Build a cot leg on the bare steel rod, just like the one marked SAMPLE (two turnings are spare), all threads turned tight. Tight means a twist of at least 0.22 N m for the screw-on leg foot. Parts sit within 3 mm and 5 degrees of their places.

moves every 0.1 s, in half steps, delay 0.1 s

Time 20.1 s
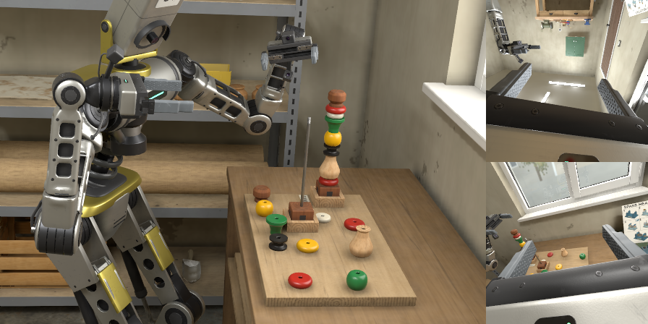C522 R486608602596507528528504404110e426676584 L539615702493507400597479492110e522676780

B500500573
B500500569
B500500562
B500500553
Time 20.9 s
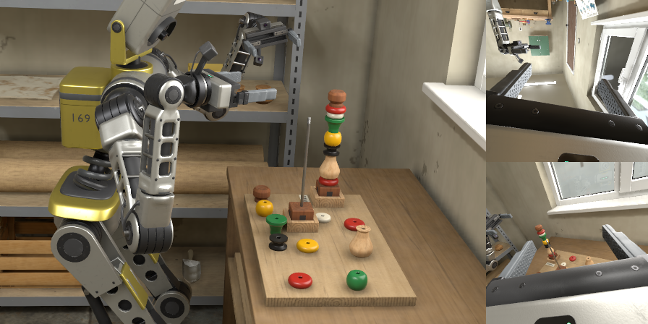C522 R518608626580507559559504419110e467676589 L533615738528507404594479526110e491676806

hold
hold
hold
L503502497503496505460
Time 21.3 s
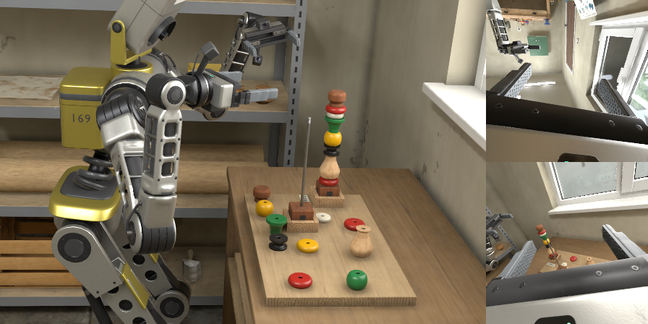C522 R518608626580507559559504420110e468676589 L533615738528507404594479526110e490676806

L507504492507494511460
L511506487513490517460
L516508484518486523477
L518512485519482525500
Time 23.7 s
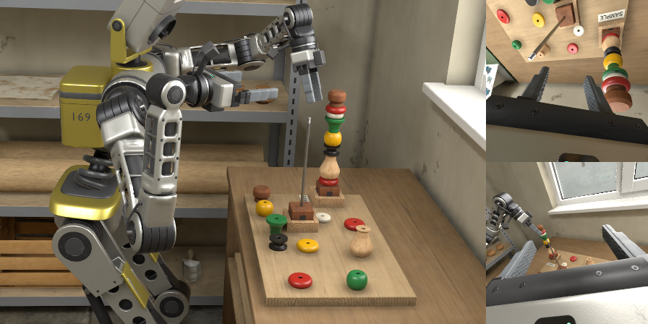C522 R518608626580507559559503420110e468676589 L560645716524593474535517592058e516631785

L535552478513472519500
L534558479513470519500
L530556480515470519500
L524556485514470521500
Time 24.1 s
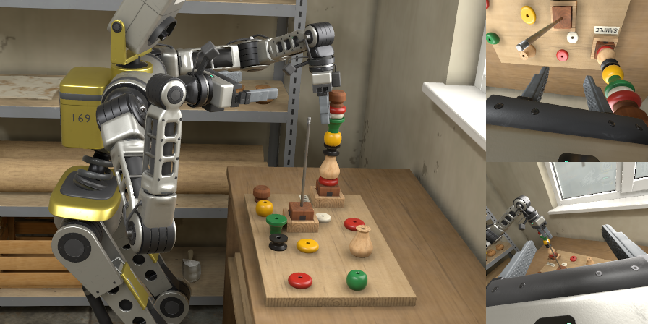C522 R518608626580507559559504420110e468676589 L567657712514598488511510599058e520630772

L519558487513472519500
L517574487508478513500
L515590486506484508500
L509604490503488503500
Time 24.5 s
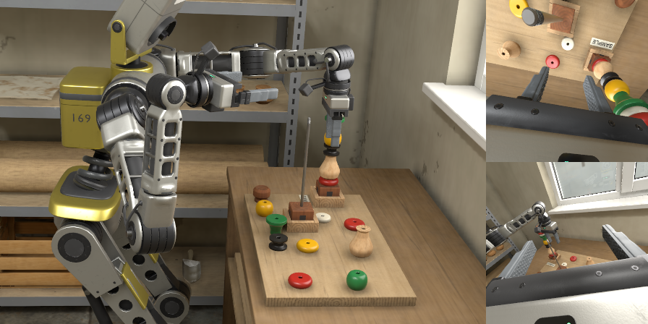C522 R518608626580507559559504420110e468676589 L571670708501600499491501600058e521632758

L499610496500492500500
L492612499499492497500
L489612501499492497500
L489610503500494500500
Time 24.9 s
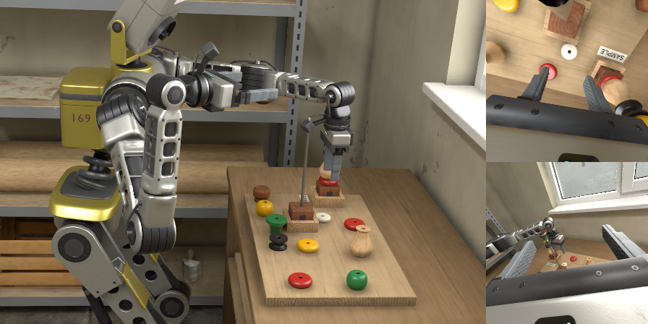C522 R518608626580507559559504420110e468676589 L572693707500600500483500599058e521644758

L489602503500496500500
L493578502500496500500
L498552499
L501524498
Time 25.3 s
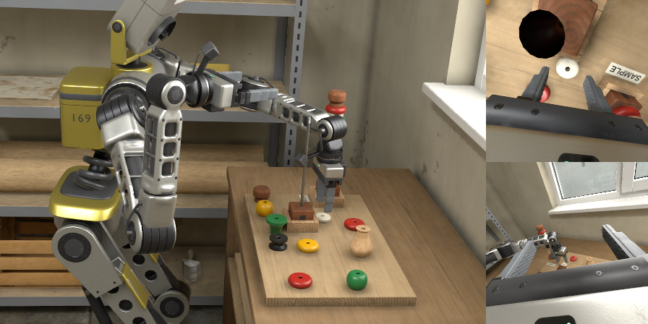C522 R518608626580507559559504420110e468676589 L569715708500600500479500598058e519655759

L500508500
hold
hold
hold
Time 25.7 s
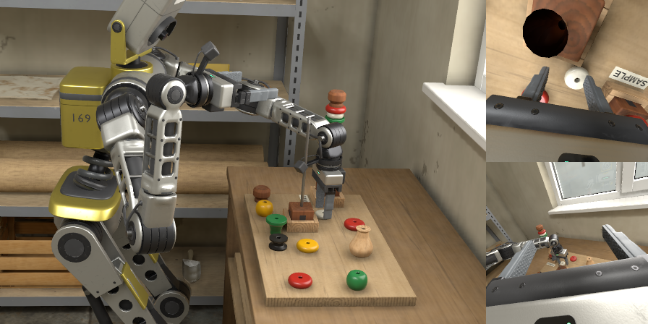C522 R518608626580507559559504420110e468676589 L570718708500600500479500598058e519656758

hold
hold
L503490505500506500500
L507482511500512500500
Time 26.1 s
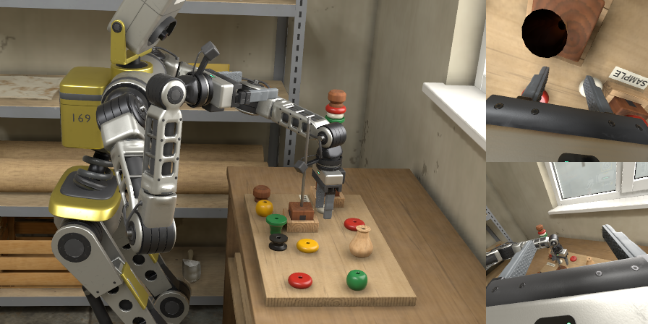C522 R518608626580507559559504420110e468676589 L570718708500600500479500598058e519656758

L508480513499522502500
L506486514501532504500
L505490512503536505500
L503494505503536503500
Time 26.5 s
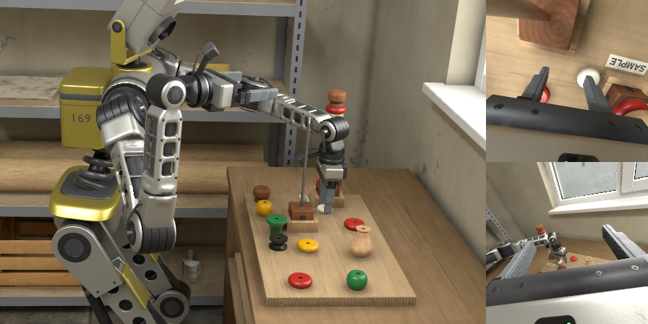C522 R518608626580507559559504420110e468676589 L571714710498600500494500600058e519654759

L501496504503536503500
L501498504505538504500
L501498504505538504500
L501498504503538505500
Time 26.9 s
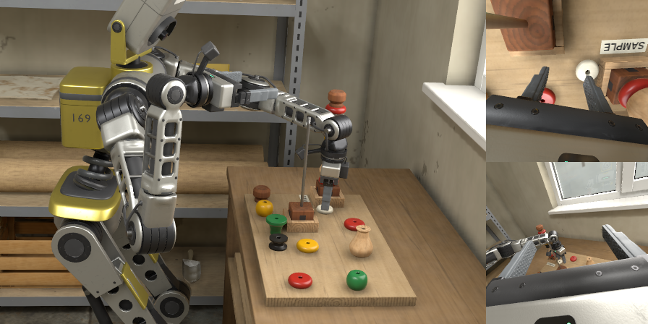C522 R518608626580507559559504420110e468676589 L571713711496600504522497598058e519652757

L500498506503536505500
L501498504503536503500
L503498505503538503500
L502498507503538503500
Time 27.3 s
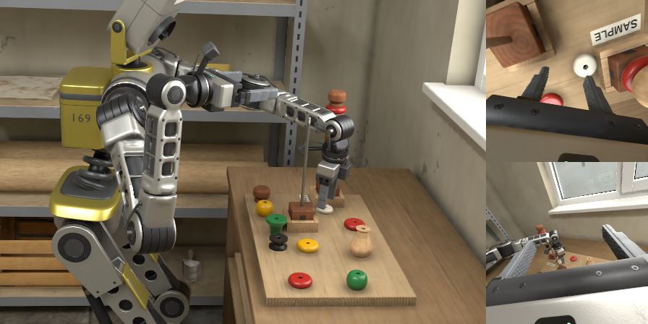C522 R518608626580507559559504420110e468676589 L571713712494600507548496588058e519651755

L502498507503536505500
L502498507504536506500
L501498504505538504500
L500498506503538503500
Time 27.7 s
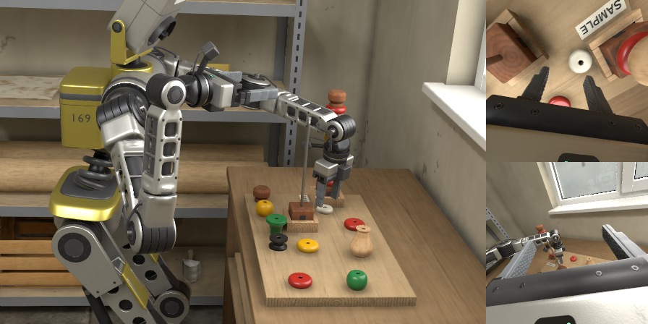C522 R518608626580507559559504420110e468676589 L572712714494599512570496571058e520650753

L502500507503536505500
L502500507503536505500
L501500504503538503500
L502500507503538503500
